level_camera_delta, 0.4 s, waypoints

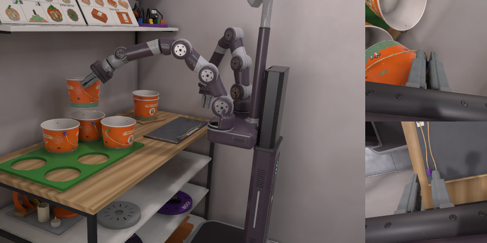R 171 503 2031, -7 98 -16, -89 1 45, 22. L -439 308 1541, -78 62 -11, -59 -78 -21, 10. Base. Camera 628, 2 29 96, 100 -6 0

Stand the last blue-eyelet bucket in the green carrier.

R500502502500499500500 L457508362499466501490 B500502500
